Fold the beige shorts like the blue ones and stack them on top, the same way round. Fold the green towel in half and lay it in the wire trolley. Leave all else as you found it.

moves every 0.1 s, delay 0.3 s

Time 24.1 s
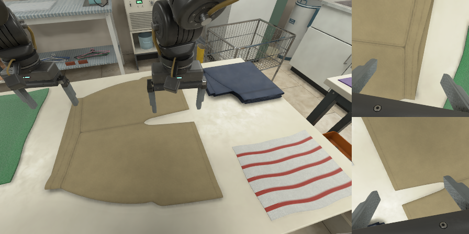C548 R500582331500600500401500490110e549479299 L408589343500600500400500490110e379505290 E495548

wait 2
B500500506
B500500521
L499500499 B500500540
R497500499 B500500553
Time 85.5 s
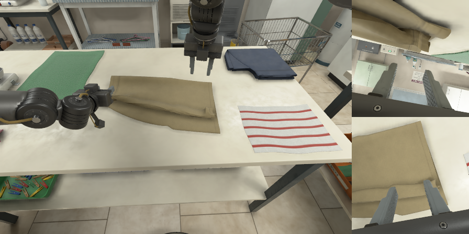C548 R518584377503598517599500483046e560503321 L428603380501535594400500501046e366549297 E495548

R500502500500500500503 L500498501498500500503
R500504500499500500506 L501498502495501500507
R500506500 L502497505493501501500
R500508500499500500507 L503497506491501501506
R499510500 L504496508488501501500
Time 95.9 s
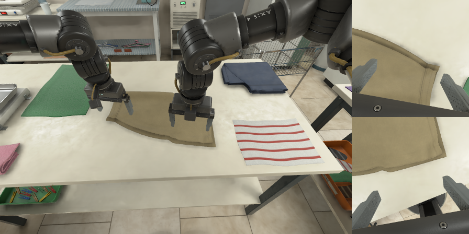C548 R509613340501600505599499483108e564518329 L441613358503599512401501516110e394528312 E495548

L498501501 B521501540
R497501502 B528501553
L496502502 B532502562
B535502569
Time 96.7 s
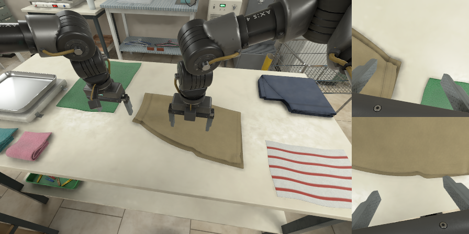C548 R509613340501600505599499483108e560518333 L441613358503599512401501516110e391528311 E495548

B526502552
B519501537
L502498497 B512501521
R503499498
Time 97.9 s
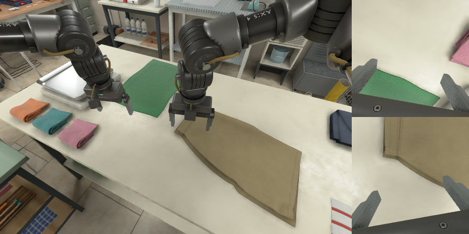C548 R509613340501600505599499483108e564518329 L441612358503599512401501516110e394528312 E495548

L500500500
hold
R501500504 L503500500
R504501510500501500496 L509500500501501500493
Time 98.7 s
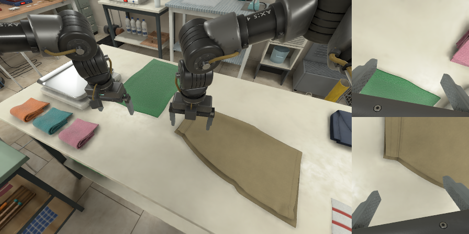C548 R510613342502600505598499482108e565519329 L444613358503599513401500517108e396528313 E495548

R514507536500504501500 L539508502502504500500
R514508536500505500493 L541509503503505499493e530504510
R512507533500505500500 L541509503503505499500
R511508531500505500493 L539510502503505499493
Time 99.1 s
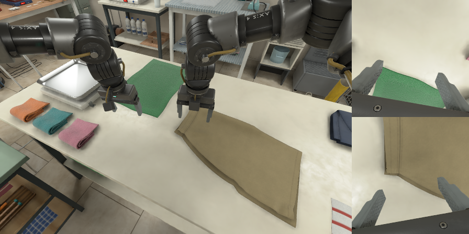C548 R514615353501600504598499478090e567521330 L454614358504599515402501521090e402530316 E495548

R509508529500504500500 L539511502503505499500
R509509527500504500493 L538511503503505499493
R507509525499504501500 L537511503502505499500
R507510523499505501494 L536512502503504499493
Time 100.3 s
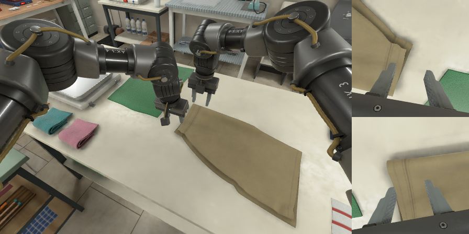C548 R524627385501600501591500458049e555538334 L499628361512596524409500541049e439540323 E495548

R499507503500503500500 L508503498502503499500
R499506501500502500500 L506503498
hold
R499501500 L501501499500501500497
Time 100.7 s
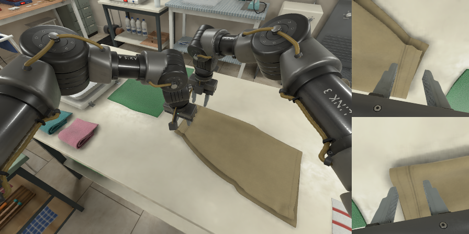C548 R523631388500600501588500453044e551542334 L506631360514595527411500546044e442542323 E495548

L500500500500501500497
L500500500500500500500
hold
hold
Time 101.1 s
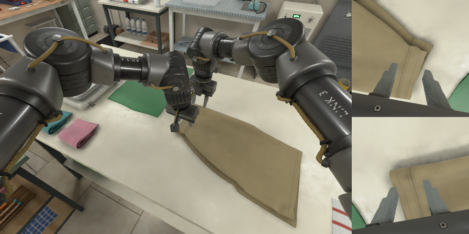C548 R523632388500600500588500452044e551543334 L507631360515595527412500548044e443543323 E495548

hold
R500500500
R500502500 L500502500
R500504500 L501504500
R501506500499500500500 L502506501
R501506500 L503506501
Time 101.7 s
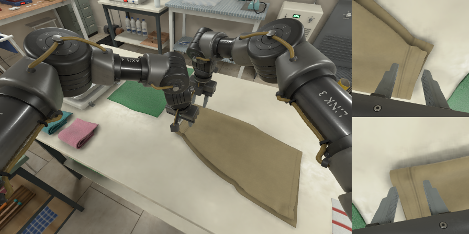C548 R523632388500600501588500452044e551543334 L507632360515595527412500548041e443543323 E495548

R500506499 L502505502
R500505499 L502505501
R500505499500501499500 L502505501
R501506500 L501506500
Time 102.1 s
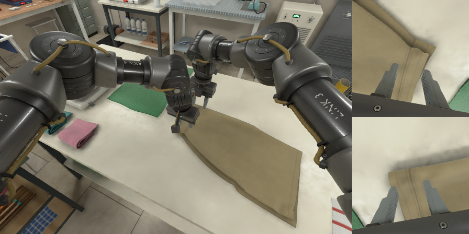C548 R523635388500600500588500452044e550545334 L508634361515595527412500548041e444545323 E495548

R500506500500500500500 L500506501
R500506500 L500506500
R500506500 L500505500
R500506500500500500497 L500506500
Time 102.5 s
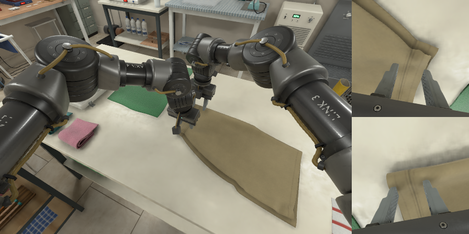C548 R523637388500600500588499452044e549547334 L508636361515595527412500548041e445547323 E495548

R500506500500500500496 L500506500
R500506500500500500508 L500506499
R500506500 L500506499
R500505500 L500506500
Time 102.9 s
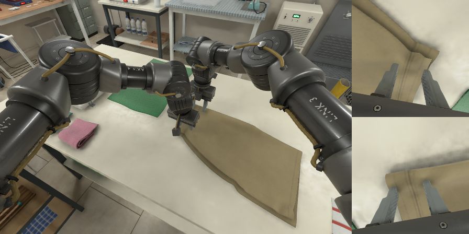C548 R523640388500600499588500452044e549549334 L508639361515595527412500548041e445549323 E495548

R500505499 L500505500
R500504499 L500504500
R500503500 L500503500
R500502500 L500502500
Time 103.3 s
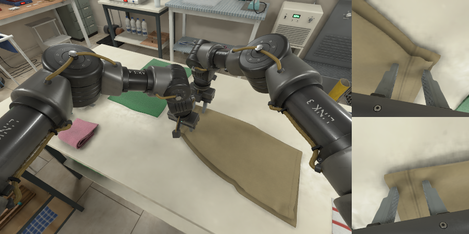C548 R523642388500600500588500452042e549551334 L508641361515595527412500548041e445551323 E495548

R500503500 L500502500
R500503500 L500503500
R500503500 L500503500
R500503500 L500503500
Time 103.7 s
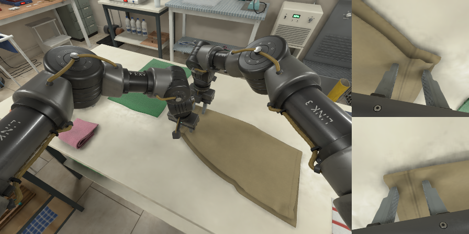C548 R523643388500600500588500452042e548552334 L508642361515595527412500548041e445551323 E495548

R500500500 L500500500 B500500500
hold
hold
hold
hold
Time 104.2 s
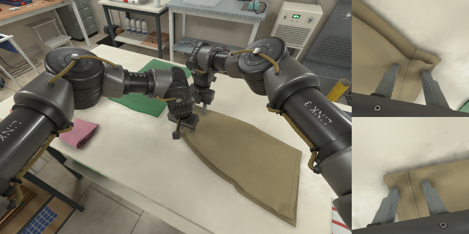C548 R523643388500600500588500452042e548552335 L508643361515595527412500548041e445552323 E495548

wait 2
R500502500 L500501500
L500502501
R500502500
R500503500 L501502501
hold
R500503500500500500495 L500503501500500500496
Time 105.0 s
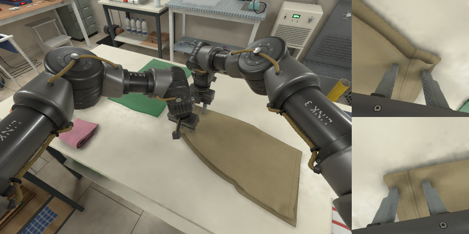C548 R523643388500600500588500452042e548552335 L508643361515595527412500548041e446552323 E495548

R501503500 L501503500
R502504499500500500490 L502503500500500500490
R503504499 L503503499
R503503499499500500494 L504503499500501500495
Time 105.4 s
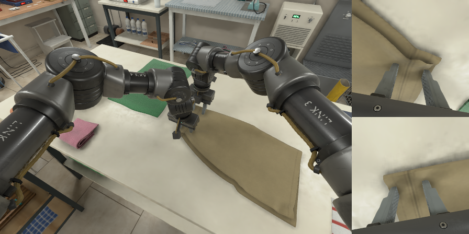C548 R523644388500600500588500452042e548552335 L508643362515595527412500548041e446552323 E495548

R503504499 L504503499
R503504499500500500494 L504503499499500500494
R504504498 L504503499
R504504498500500500495 L504504498499500500495
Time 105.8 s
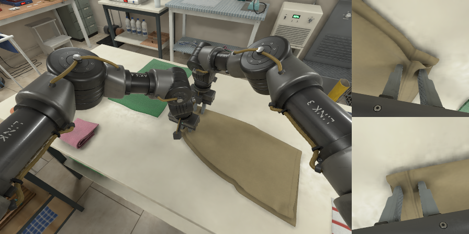C548 R524643388500600500588500452027e550552335 L509643361514595528412499548027e447552323 E495548

R504504498 L504503498
R504504499499500499494 L503503499500500499494
R504504499 L503504499
R504504499500500499494 L503504499500500500493
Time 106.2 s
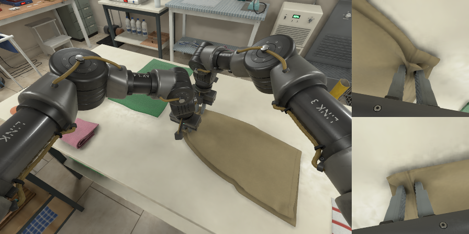C548 R525643387499600500588501452018e553551335 L510643361514595527412499548018e448552323 E495548

R504504499500500500494 L504503498499500500493
R504504499499500500495 L504504498499500500495
R504504499499500500495 L503504499499500500495
L501504499499500500495
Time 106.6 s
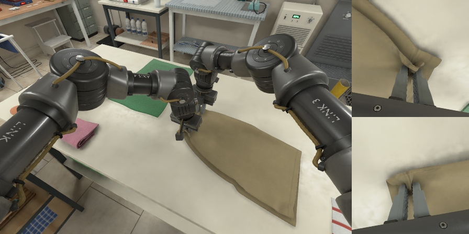C548 R526643387500600500588500452010e554550335 L511643360515595528412499548011e449552323 E495548

hold
hold
hold
L501503500
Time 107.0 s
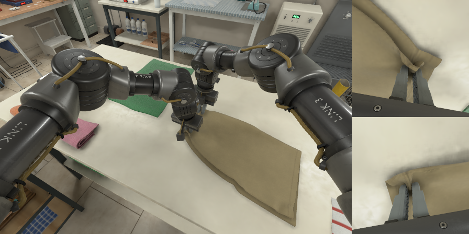C548 R527643387500600500588500452009e554550335 L512643360515595528412500548011e449553323 E495548

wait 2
R499499500500500500500 L500500499500500501500
R497494501501500501500 L498495500501501502500
R495487502502500503500 L495488501502501504500
R493480503503500505500 L493481501502500505500
R491476502503500505500 L492477501503499505500
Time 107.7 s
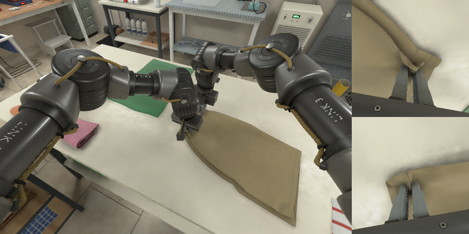C548 R526643386500600500588500452005e555549335 L512642360514595528412499548011e449552322 E495548

R491477502503500505490 L491477501503500505500
R492477503504501505500 L490477503503502505500
R493478502503503506500 L489478503502503506500
R494477501503504506500 L490478503503504506500e500478497
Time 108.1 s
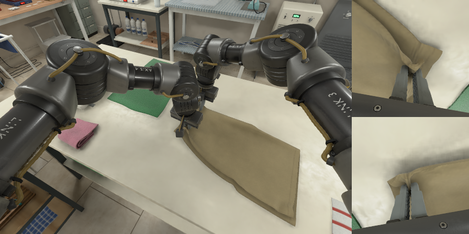C548 R524636387494600503587506452005e559545335 L509636360509595530413493548010e449547322 E495548

R495478501503505505500 L490478502503505505500
R495481501503504504500 L492482502502504504500
R496487500502503503500 L494487502501502503500
R497494500 L496494501501501502500
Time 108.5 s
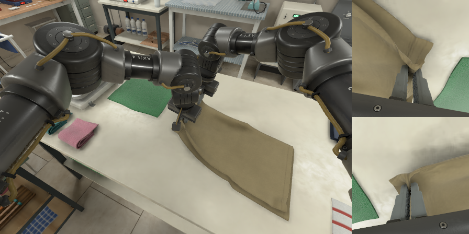C548 R521627387487599507585515449005e565540334 L505627361503594534415484551010e449539321 E495548

R500498501
L500500500
hold
hold
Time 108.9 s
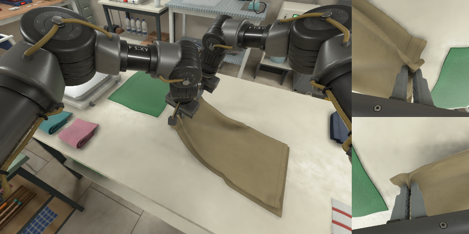C548 R519622388483598511582520446005e569537334 L503622362501593536418479554010e448534321 E495548

hold
R499505501 L499504500500499499500
R499510503500499499500 L498510502499498498500
R498516505499498497500 L498516503498498497500
R496520506498498496500 L497520504497498496500
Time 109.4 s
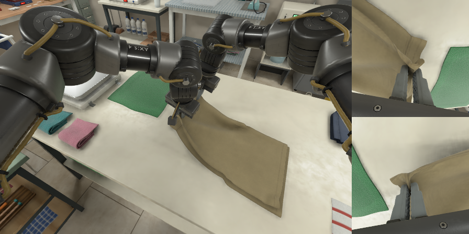C548 R519622388483598511582520446005e569537334 L503622362501593537418479554010e448535321 E495548

R496522505497498495500 L498522503497498495500
R497521504497498495500 L498521503497497494500
R498520504498497494500 L500521501497497494500
R499520503498497494500 L500520501497498495500
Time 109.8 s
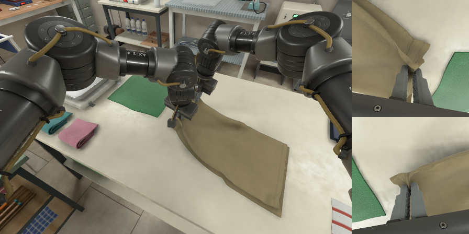C548 R518627389486599509584516447005e562541335 L502627363503594534416484552010e446539322 E495548

R500519502498498495500 L501519500497498495500e493512501
R500518502497498495500 L501518500497498495500e494512501
R500515501498498496500 L502514499497498496500
R500509501499499497500 L501509499498499497512
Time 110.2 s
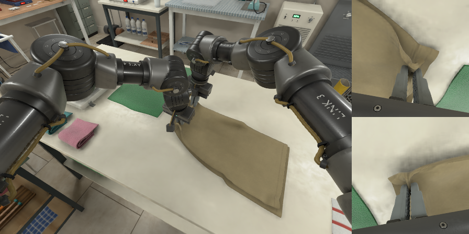C548 R517637391494600504587507450005e547550334 L502637364510595530414493550010e442548323 E495548

R501505500 L498505500499499498500
R501502500500500499500 L496500502500500499526
L494498503
L494497503500500500515
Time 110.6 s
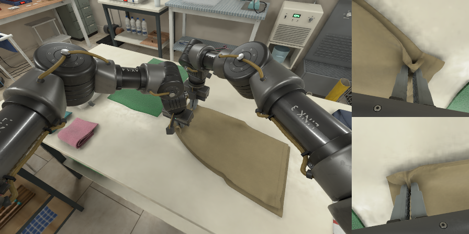C548 R518641391499600501588501452005e539555332 L503641364514595527412499548014e441551323 E495548

L493494503
L494489504500500500510
L493483504
L494480503
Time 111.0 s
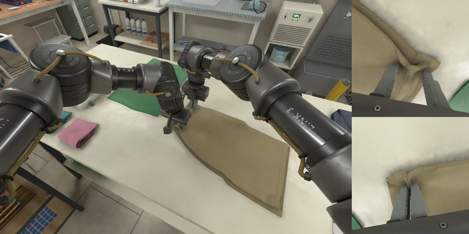C548 R518642391500600501588501452005e538555332 L500641365515595527412500548050e439550323 E495548

L495482502
L496486502
L498493501
hold
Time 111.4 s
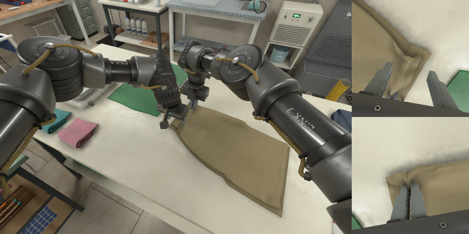C548 R518642391500600501588501452005e538555332 L498634367515595527412500548060e435545323 E495548

hold
L500500500500500500496
L502501500499500500500
L504503500498500500500
L505504499498500499500
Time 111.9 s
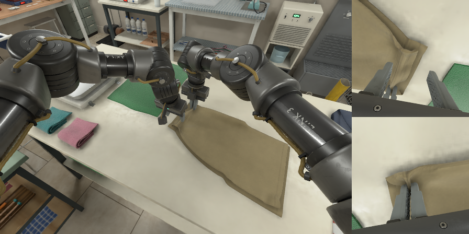C548 R518642391500600501588501452005e538555332 L497631367515595527412500548060e435544323 E495548

L505504499498500499500
L505504500498500499500
L505504500497500499500
L505504499497500499500
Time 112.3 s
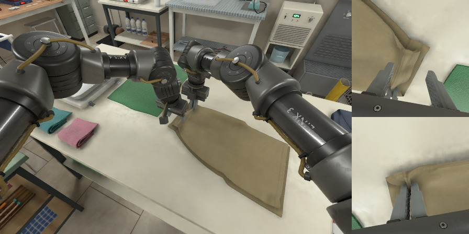C548 R517642391500600501588501452005e538555332 L498632367516596525412502548056e436545323 E495548

L505504499498500499500
L504504499498500499500
L503505500
L501505500
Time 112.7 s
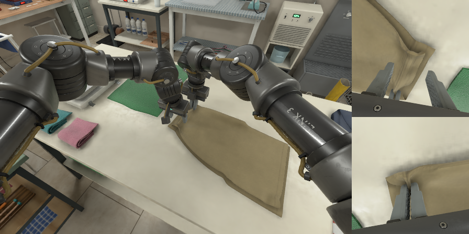C548 R518642391500600501588501452005e538555332 L500634367517596522412504548056e438547323 E495548

L500506500
L500506500
L500506500
L500506500
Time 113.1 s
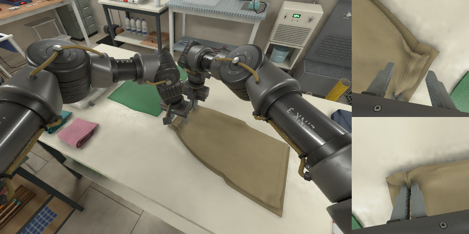C548 R518642391500600501588501452005e538555332 L501636367517596520412506548056e440549323 E495548

L500506500e502500500
L500506500
L500506500
L500506499
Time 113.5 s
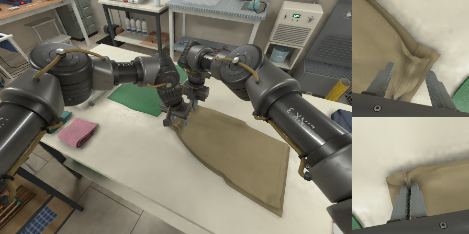C548 R518642391500600501588501452005e538555332 L501639367517596520412506547056e440550323 E495548

L499505500
L499504500
L500503500
L500502499
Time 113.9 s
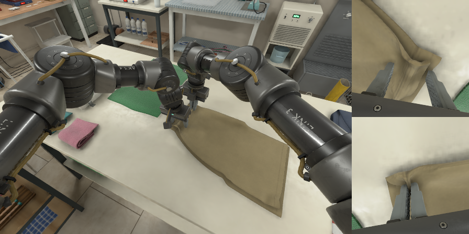C548 R517642391500600501588501452005e538556332 L501641367517596520412506548056e440552323 E495548

L500502499
L500502500
L500503500
L500503500
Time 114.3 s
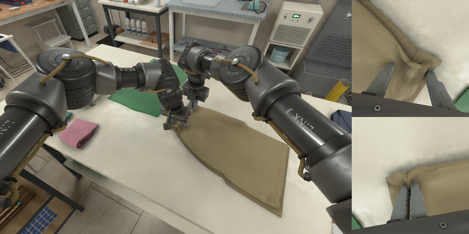C548 R518642391500600501588501452005e538556332 L501643367517596520412506548056e440553323 E495548

L500500500
hold
hold
hold
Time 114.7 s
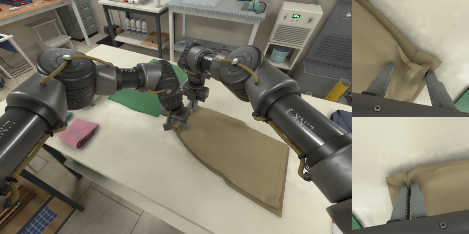C548 R518642391500600501588501452005e538556333 L501643367517596520412506548056e441553324 E495548

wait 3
R500500500 L500501500
L500502500500501501500
L500503501
hold
hold
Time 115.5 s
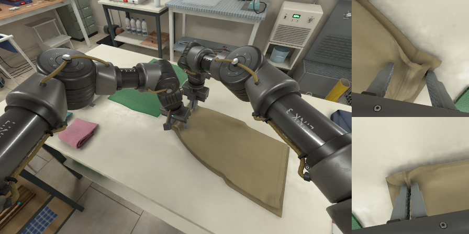C548 R518642391500600501588501452005e538556332 L501643367517596520412506548056e441553323 E495548

L501503500500500499495
hold
L502503500499500499490
L503503499
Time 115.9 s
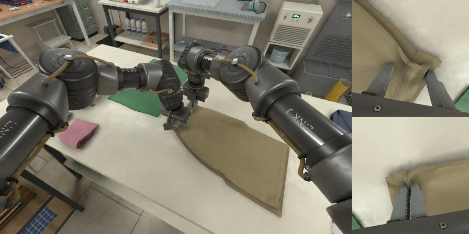C548 R517642392500600501588501452005e538556333 L501643367516597520413505548056e441553323 E495548

L504503498499500499490
L505503498
L505503498499500498490
L504503498499500498490
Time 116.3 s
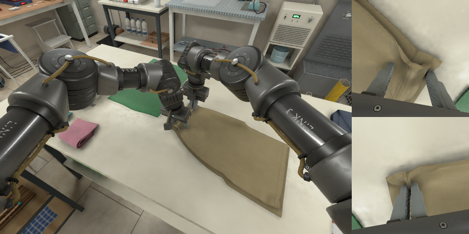C548 R518642391500600501588501452005e538556333 L502643367517597520412505548056e442553323 E495548

L504504498499500498490
L504504498499500498490
L504503497498500498490
L504503497498500498500
